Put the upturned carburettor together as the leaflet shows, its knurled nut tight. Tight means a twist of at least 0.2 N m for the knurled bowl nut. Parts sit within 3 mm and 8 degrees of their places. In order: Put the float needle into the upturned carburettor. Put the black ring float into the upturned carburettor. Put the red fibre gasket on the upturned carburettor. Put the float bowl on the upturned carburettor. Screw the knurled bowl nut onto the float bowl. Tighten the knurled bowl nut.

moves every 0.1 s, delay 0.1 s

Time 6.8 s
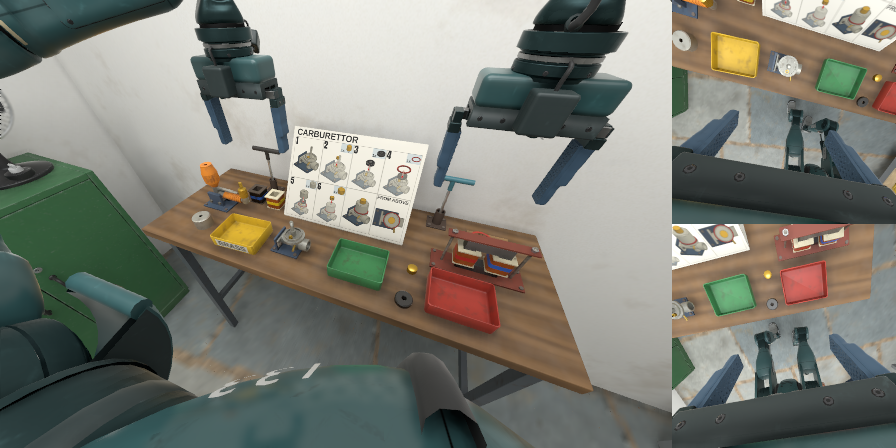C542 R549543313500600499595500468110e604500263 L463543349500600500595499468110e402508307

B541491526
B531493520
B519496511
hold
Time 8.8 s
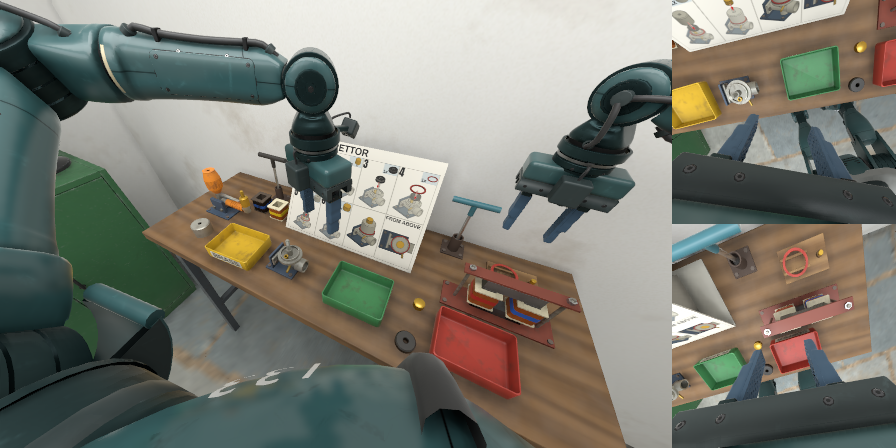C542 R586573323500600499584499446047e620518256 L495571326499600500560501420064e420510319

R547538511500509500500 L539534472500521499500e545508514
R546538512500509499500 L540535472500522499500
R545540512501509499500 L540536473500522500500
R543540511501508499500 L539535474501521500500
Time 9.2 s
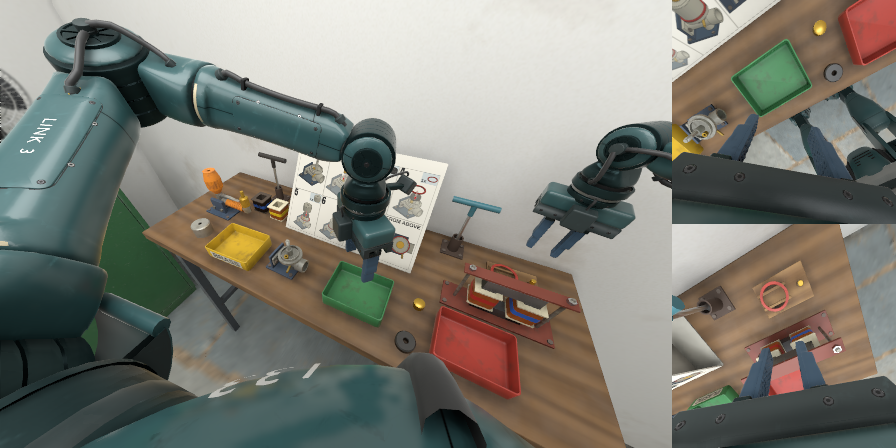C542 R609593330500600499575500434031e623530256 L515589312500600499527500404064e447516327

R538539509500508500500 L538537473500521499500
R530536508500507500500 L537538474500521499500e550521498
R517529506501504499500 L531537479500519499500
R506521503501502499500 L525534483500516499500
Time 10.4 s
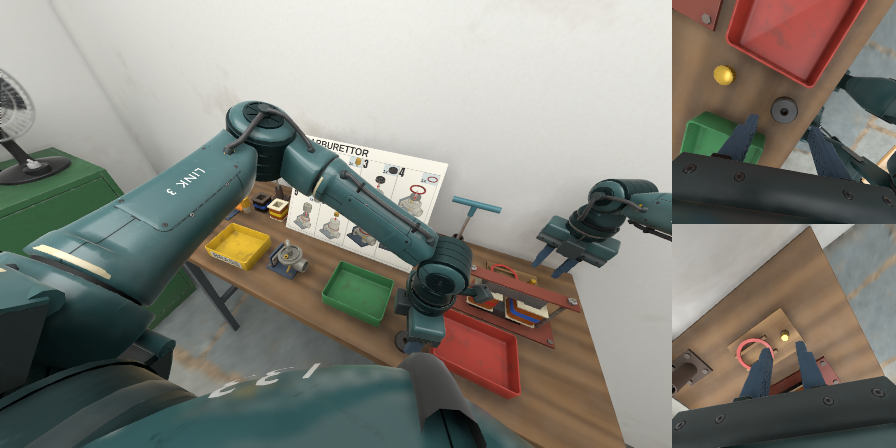C542 R625614334500600500566500425031e620540261 L537617297500600500480500402064e474532326

R499518498 L502520501
R499521498 L501522501
R499520498 L501521500e504509499
R499517499e498506502 L501519500
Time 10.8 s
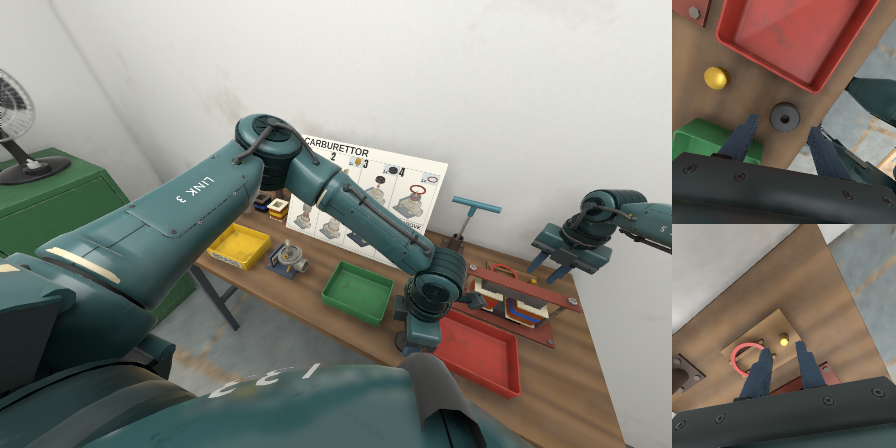C542 R625621333500600500566500425031e620544261 L538625297500600500480500402064e477537325

R500514499e497502504 L500515500
R500507500e499503502 L500509500
R500503500e500503499 L500503500
hold
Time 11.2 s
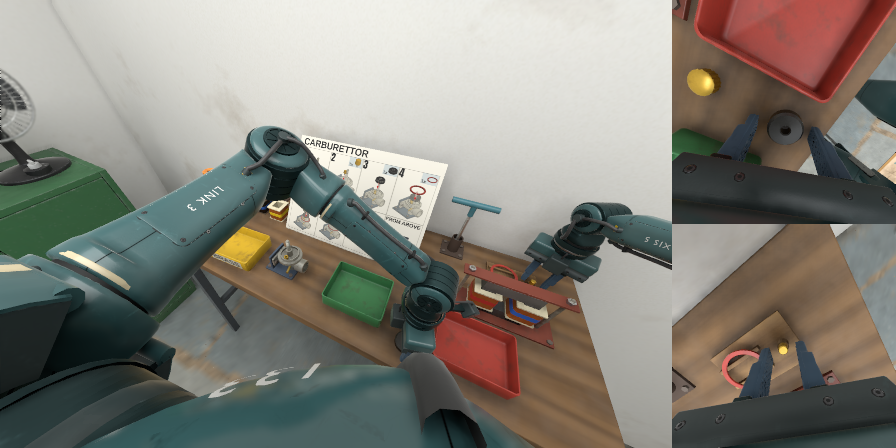C542 R625626333500600500566500425031e619545262 L538631297500600500480500402064e478540325

hold
R500500500500500500478 L500500500500500500475
hold
hold
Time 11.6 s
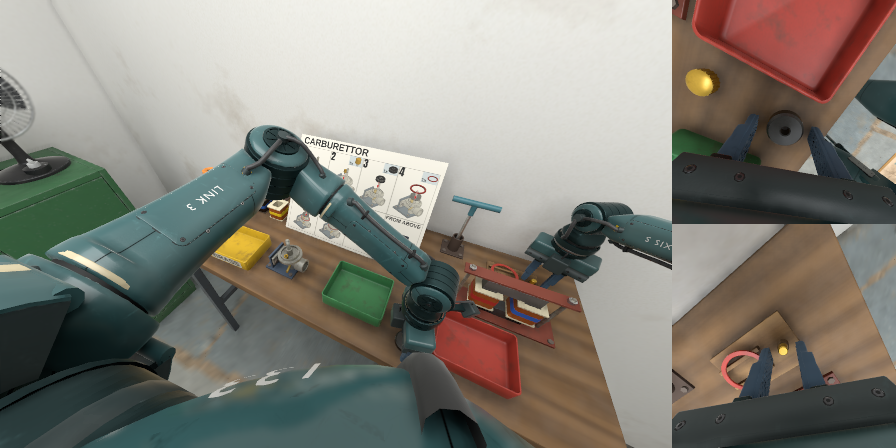C542 R625626333500600500566500425023e619545262 L538630297500600500480500402057e478539325

hold
hold
hold
R499498500 L500498500
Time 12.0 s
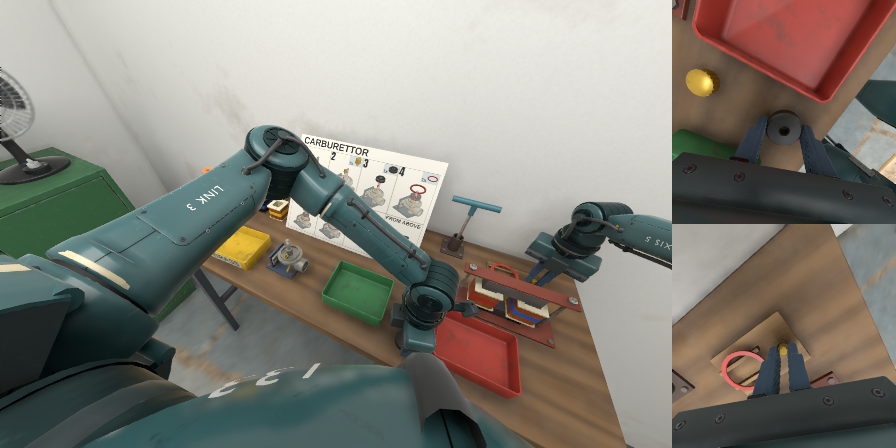C542 R625626333500600500566500425011e619545262 L538630297500600500480500402042e478539325

R499489500 L500488500
R498478500 L499475502
R487469500 L493464511
R475465500 L486459522
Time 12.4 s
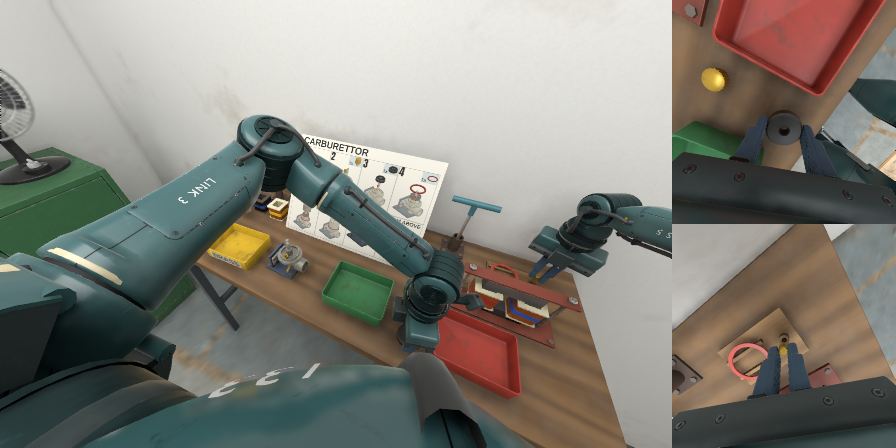C542 R624619333500600500566500425011e620543261 L537622298500600500480500402042e476536326

R466463500 L480464532e464477508
R461463499 L475472540e459481507
R458465499500500501500 L472479544e459487505
R458466499 L470482545e458492503
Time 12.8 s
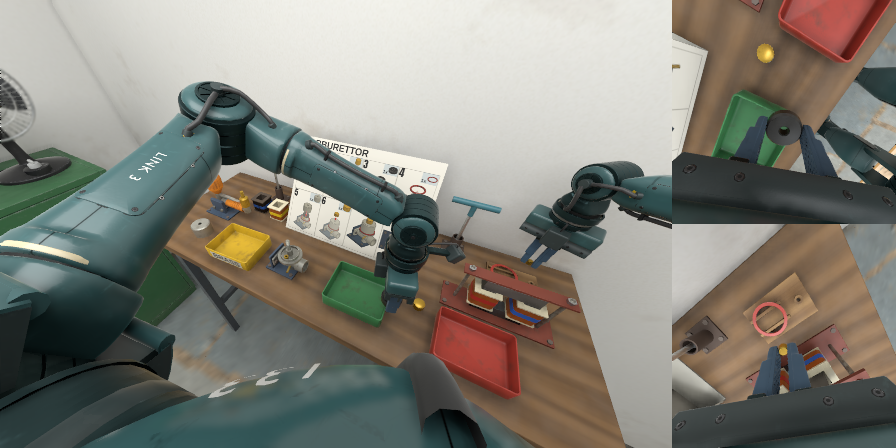C542 R608603333501600500566500425011e621534259 L527608314500600500480500402042e461527329

R461469500 L467484543e460492500
R466474500 L464484540
R475481499e494487505 L462484538
R483488499 L460484536
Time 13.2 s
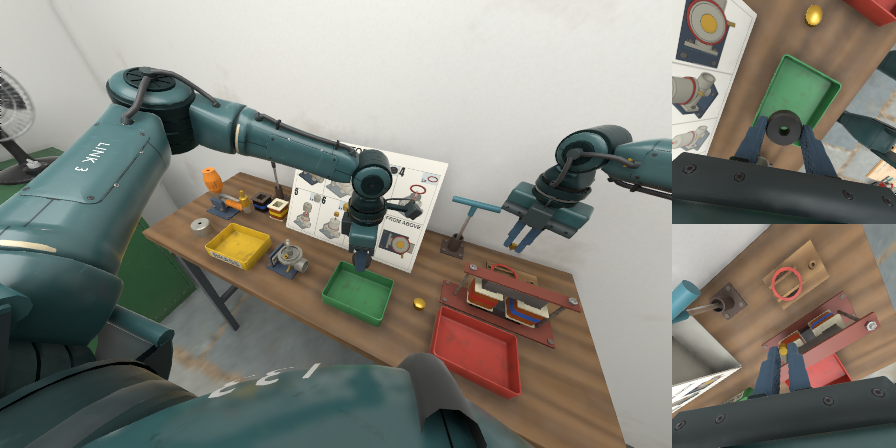C542 R592590332500600500566500425011e619527261 L512600332500600500480500402042e442523329

R492495500 L459484534
R498499500 L457483533
L458484531e466497488
L460486528e471497488
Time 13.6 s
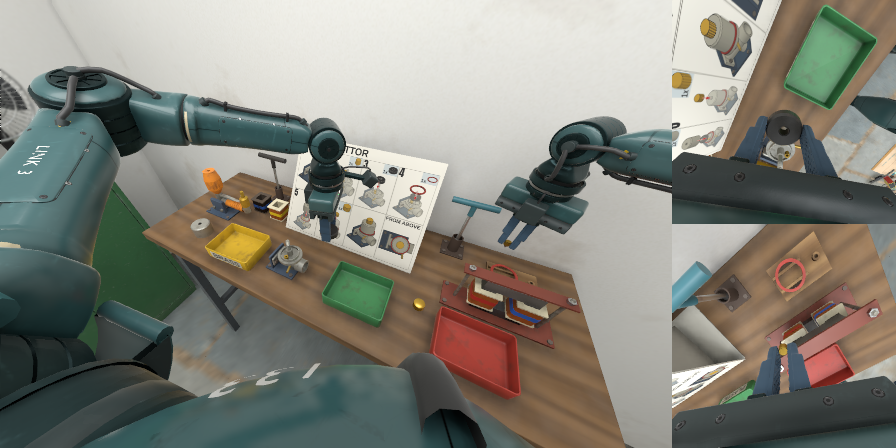C542 R589588332500600500566500425011e618524262 L491592348500600500480500402042e421522323

L465488524e477499490
L472490519e482500492
L485495510e490500495
L495499503
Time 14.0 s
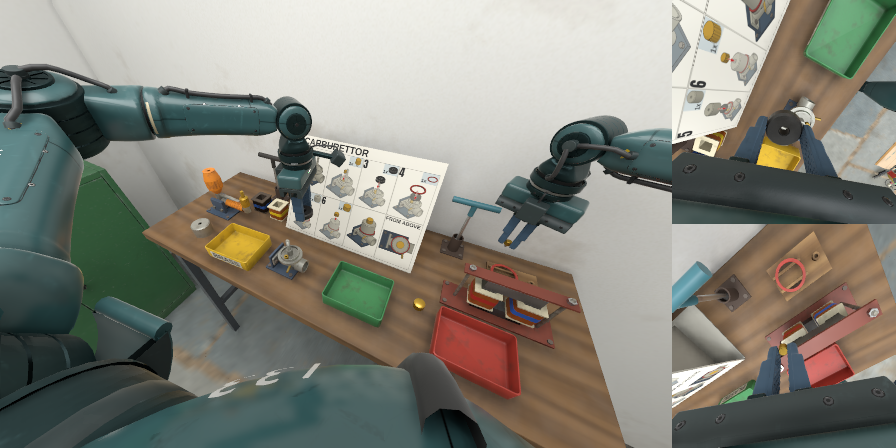C542 R589588332500600500566500425011e618524262 L479588356500600500480500402042e414522320

L500500500500500500500
hold
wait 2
B500502502
B500507507
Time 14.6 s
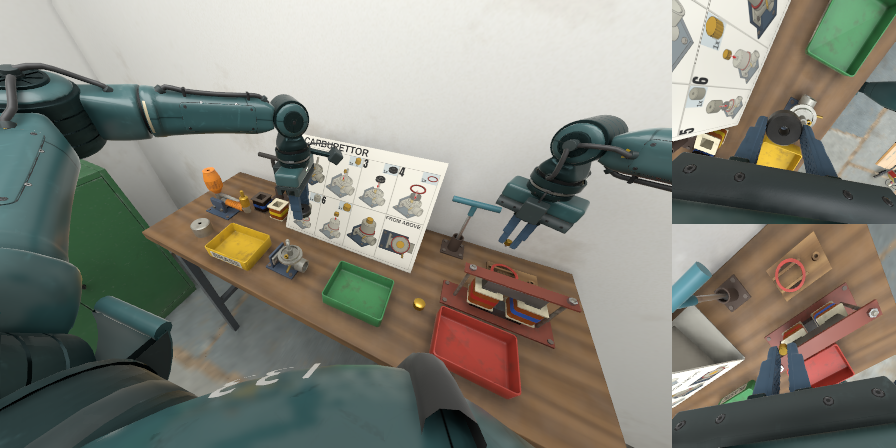C542 R589588332500600500566500425011e618524262 L478588356500600500480500402042e413522320

B501514515
B502520522
B502526528
B502530533
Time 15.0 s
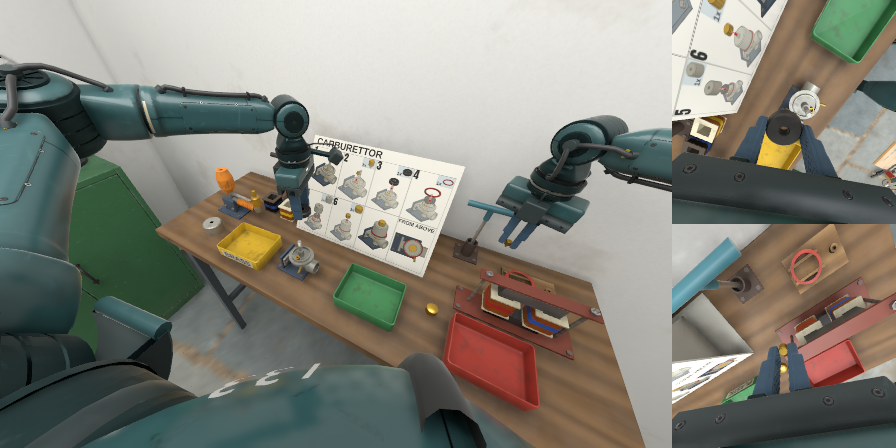C542 R589588332500600500566500425011e615524264 L478588356500600500480500402042e411522320

B503532535
B503532535
B502531534
B502528532
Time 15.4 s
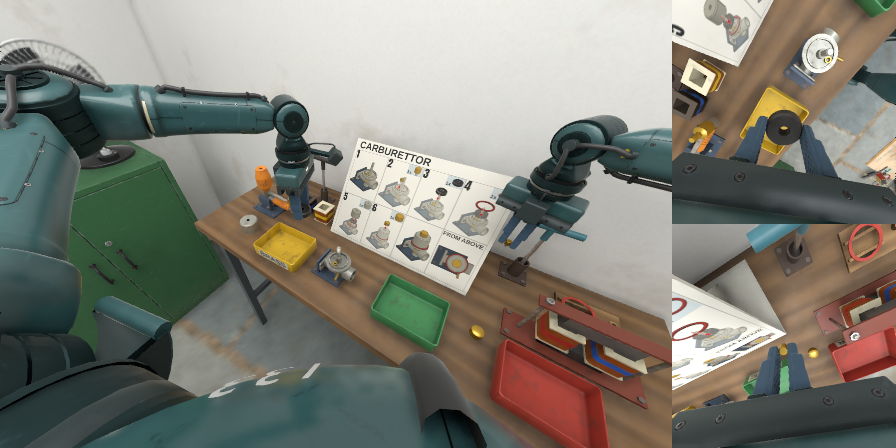C542 R589588332500600500566500425011e618524262 L478588356500600500480500402042e413522320

B502523526
R501500500 B502518520
B501511513
B500504505
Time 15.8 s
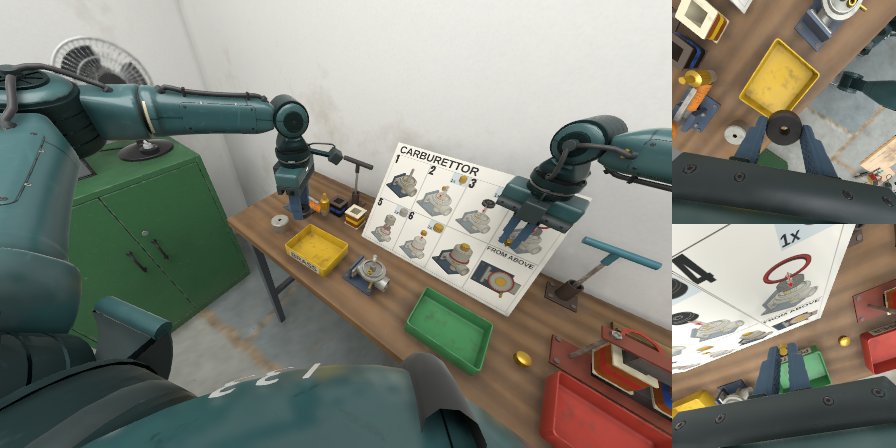C542 R589588332500600500566500425011e618524262 L479588356500600500480500402042e414522320

hold
hold
hold
hold
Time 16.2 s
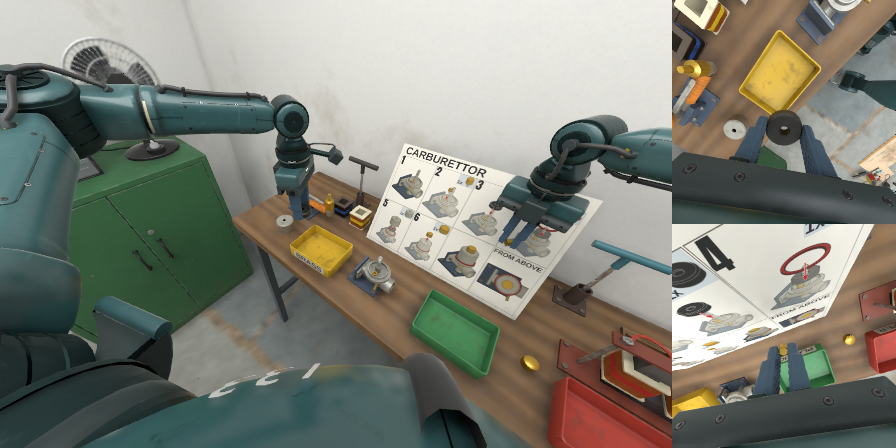C542 R589588332500600500566500425011e617524262 L478588356500600500480500402042e413522320

hold
hold
R485500500500499500500
R468501500500498500500
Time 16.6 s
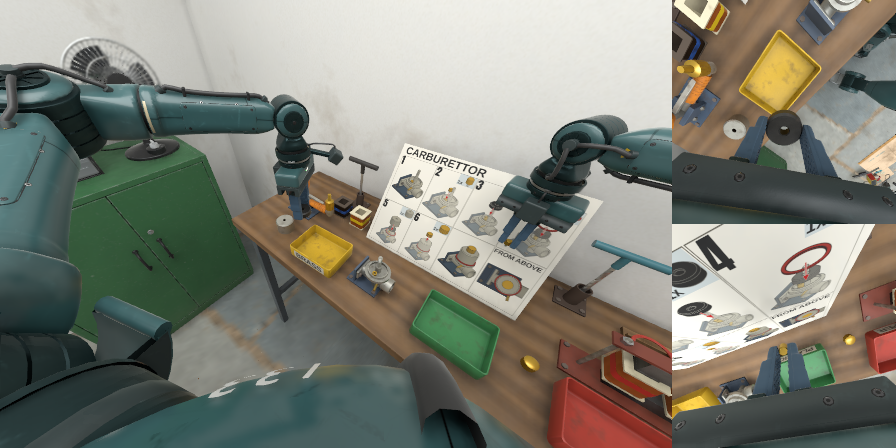C542 R586588332500600500567500426011e617524262 L478588356500600500480500402042e413522320

R453501500500496500500
R445501500500496500500
R442501499500496500500
R442502499500495500500e474495523
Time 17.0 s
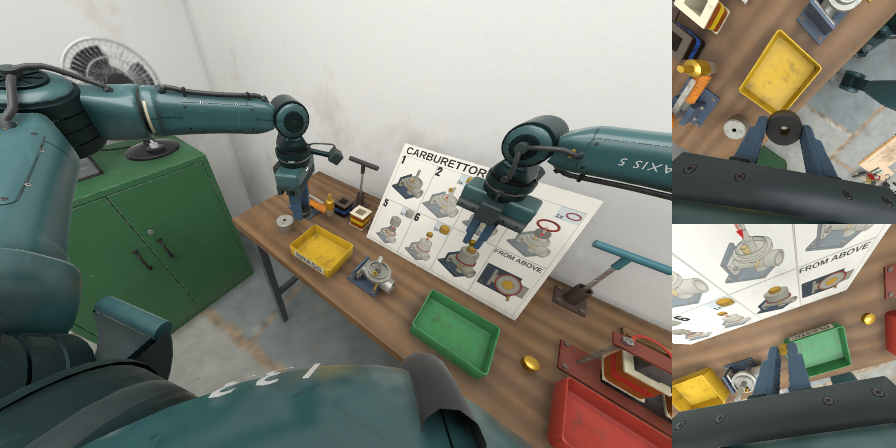C542 R567588331500600500570500429011e612523268 L478588356500600500480500402042e414522320

R441502499500495501500e470494524
R442503499500496501500
R443505500500496500500
R445507500500496500500
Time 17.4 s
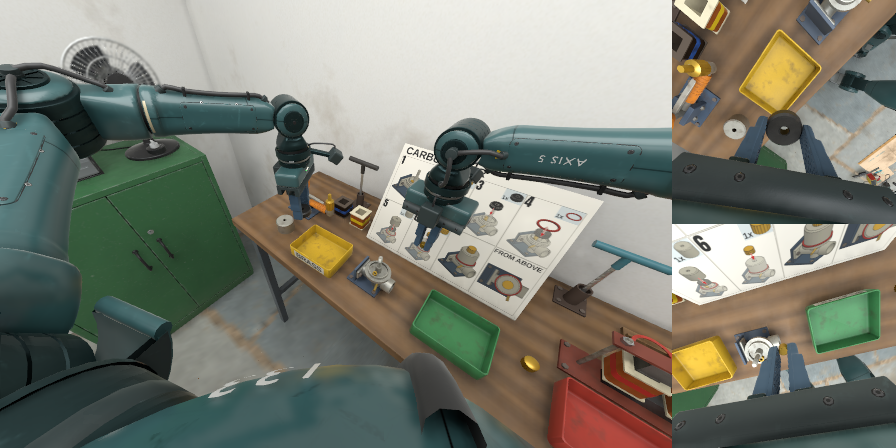C542 R541590330500600500575500434011e599522279 L478588356500600500480500402042e414522320

R453511499500496501500
R465514499501497501500
R481517500
R493517500500499500500
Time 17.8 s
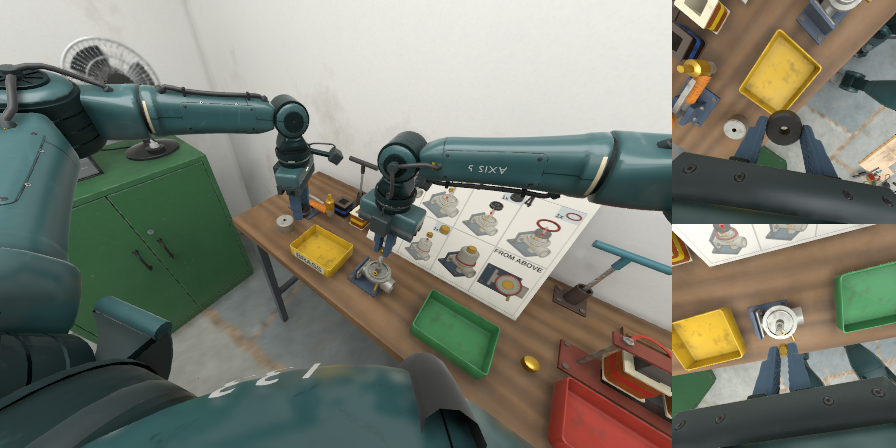C542 R523595329500600500578500438011e585524287 L478588356500600500480500402042e414522320

R499510500
hold
hold
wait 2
R500506499
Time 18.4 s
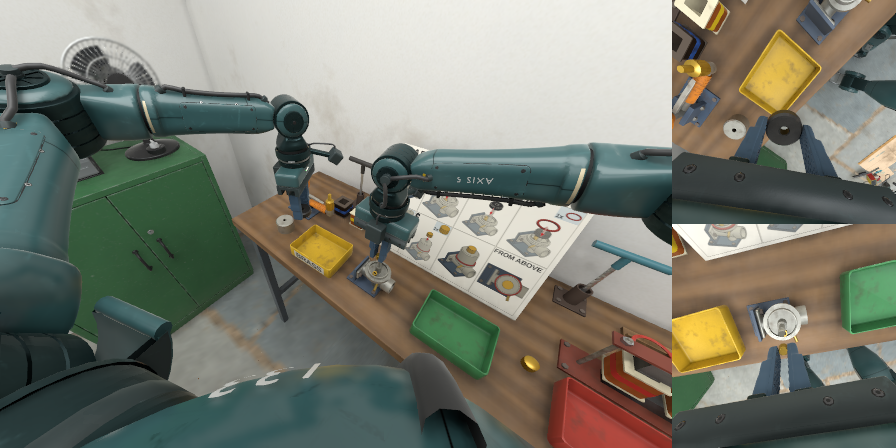C542 R522599329500600500579500438011e583527288 L478588356500600500480500402042e414522320

R499513499
R499517499
R500519499
R501519500
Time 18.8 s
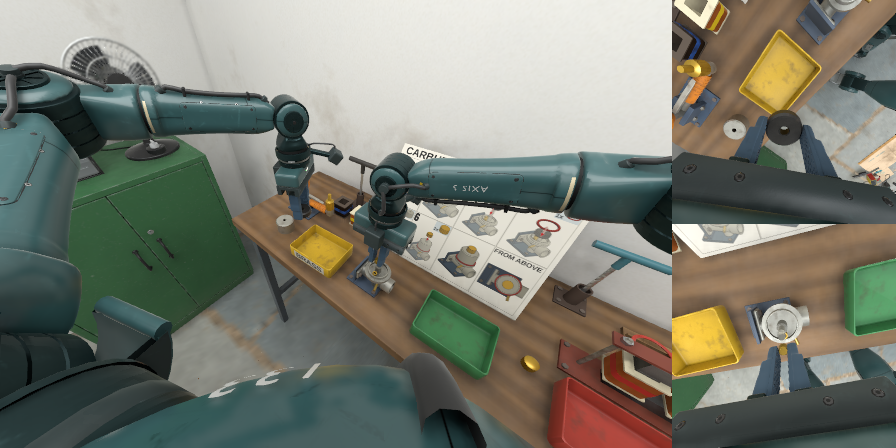C542 R522604329500600500579500438011e583531288 L478588356500600500480500402042e414522320

R500516500
R500512500
R500509500
R500507500
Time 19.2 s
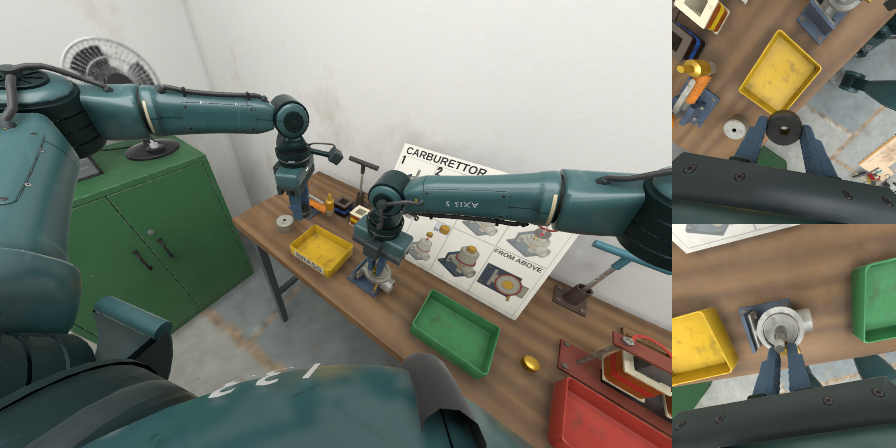C542 R522611329500600500579500438011e583534289 L478588356500600500480500402042e414522320

R500505500
R500503500
hold
hold
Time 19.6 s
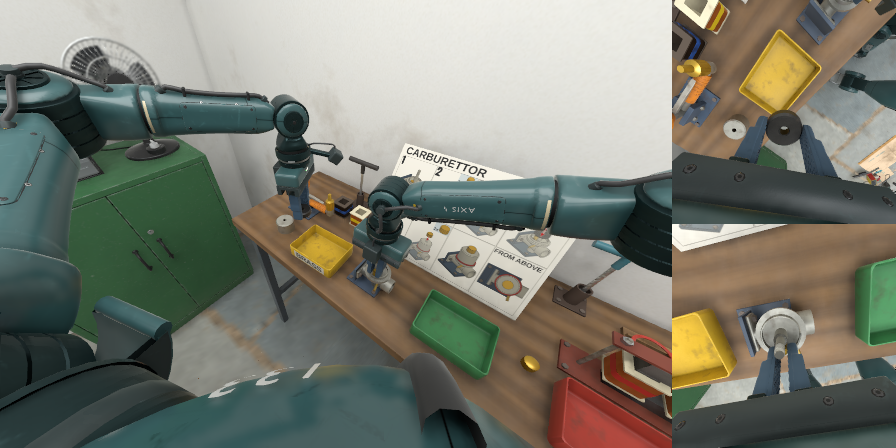C542 R522613329500600500579500438011e582535289 L478588356500600500480500402042e414522320

R500501500500501500540
R500501500500501500540 L502500499
R500500500500500500540 L512500494
R500497500500499500540 L524500487
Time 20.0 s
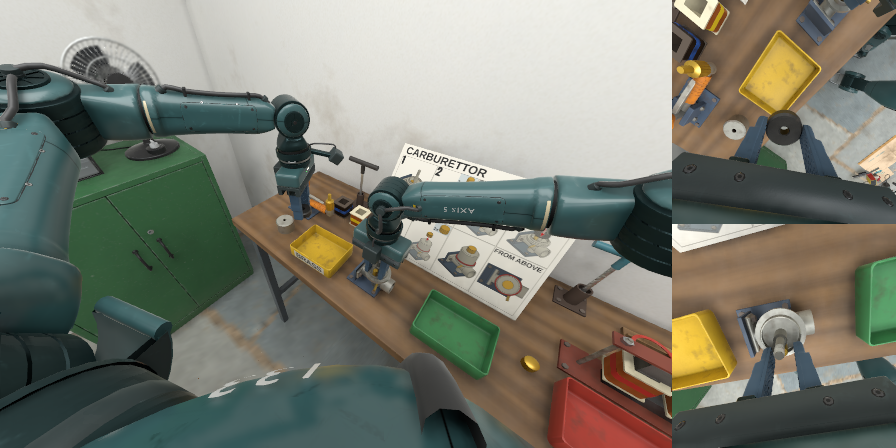C542 R522613329500600500578500438034e582535289 L481588355500600500480500402042e415522321

R500485500500499500540 L537500481
R501471500500500500539 L546500477500499500500e534493511
R503462498e506476495 L550501474e539492510
R508459494 L550502474e541495509
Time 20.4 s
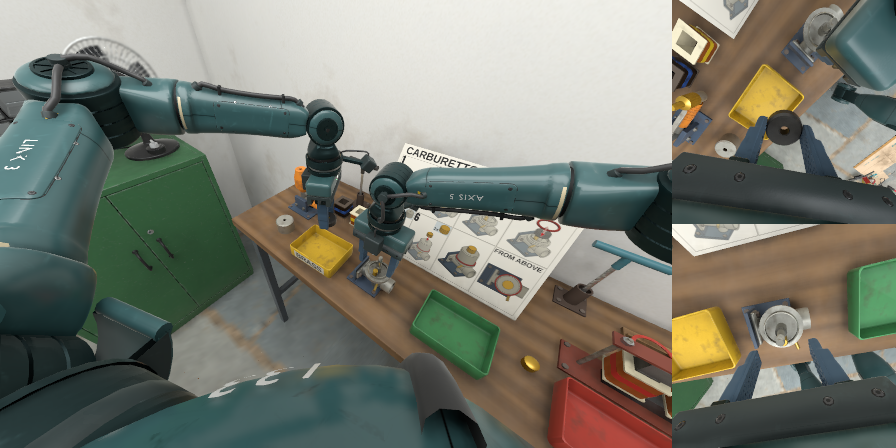C542 R522602329500600500579500438070e584528288 L500588346500600500481500402042e429519325

R521464483 L550504474e544499508
R532470474 L550508473499499500500e546501506
R538476468 L543515475e549500504
R543483465500500499500 L534519480
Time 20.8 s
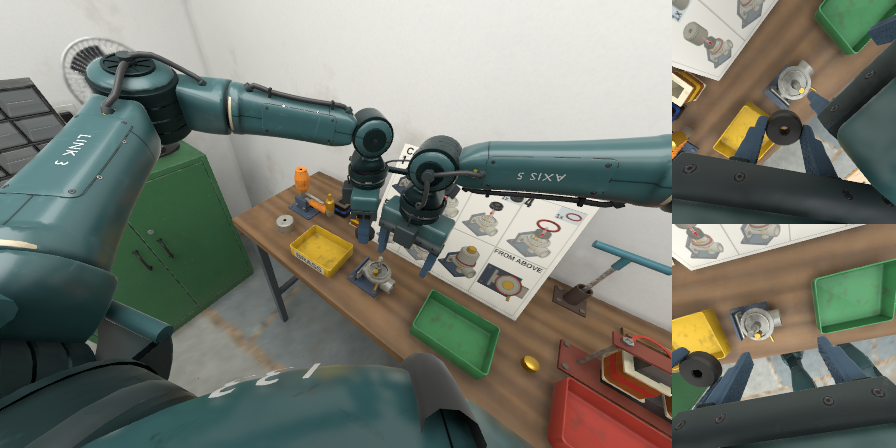C542 R536590318498600501578502438082e600520277 L520591336502600498483498402042e445520328

R547492463499505498500 L519519490
R549498463499510498500 L506516497
R548500464499514499500 L500509500
R550501465499517499500e535502447
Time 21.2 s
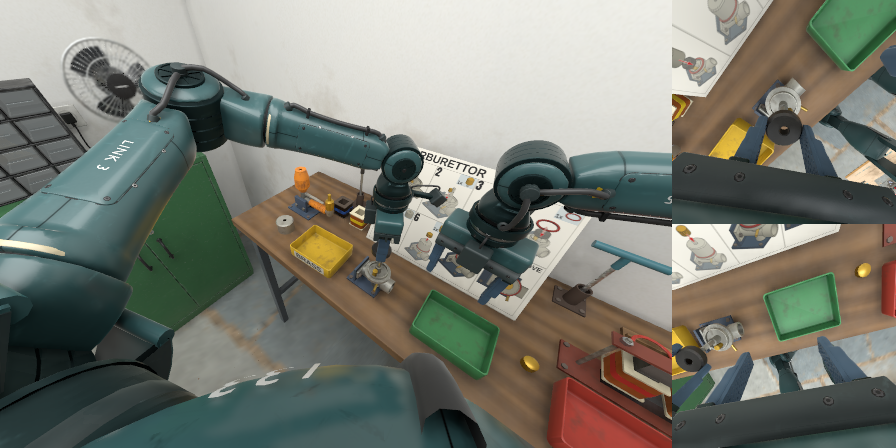C542 R558587303499600501569501428082e619520258 L525597333500600499482499402042e453523329

R554502467499518499500e531505443
R555501471499518500500e526511442
R558501474499518500500e521515441
R560501478499518500500e515517443
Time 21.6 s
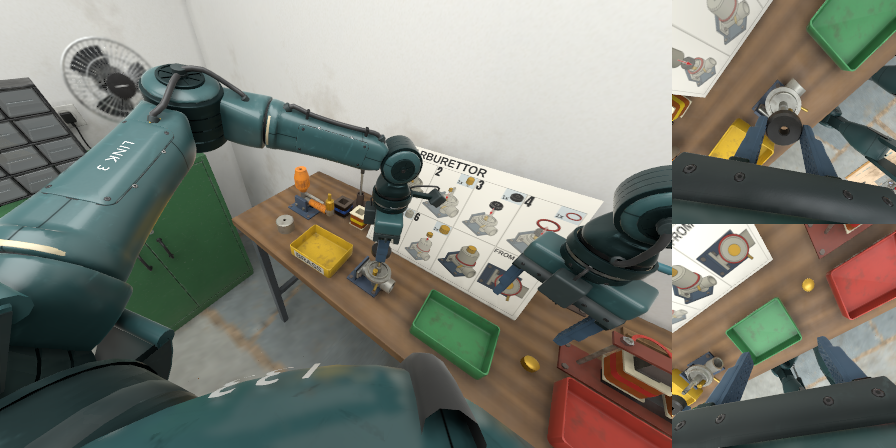C542 R579587291499600501550501413082e629522239 L525597333500600499482499402042e452523329

R561501484499518500500e509517451
R561501489499518499500
R563502493499518499500
R563502497499518499500
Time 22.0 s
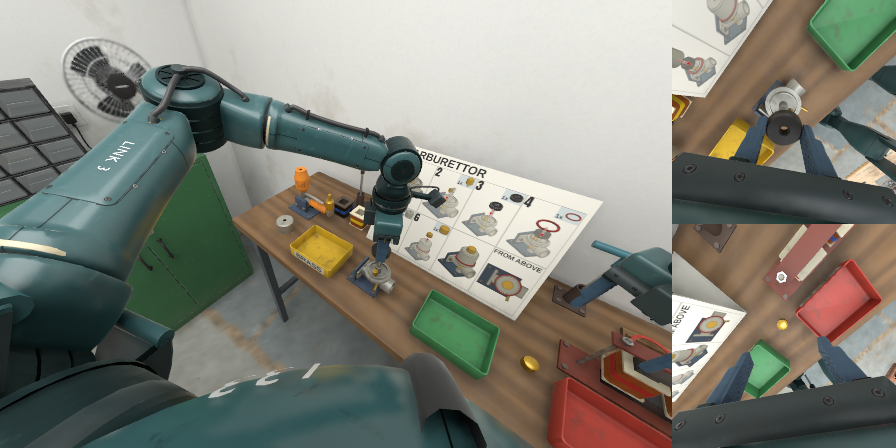C542 R609588286499600500522501402082e634531213 L525597333500600499482499402042e452523329

R558501501499517499500
R553501504499515499500
R553503506500515499500
R557505508500516499500e500496509
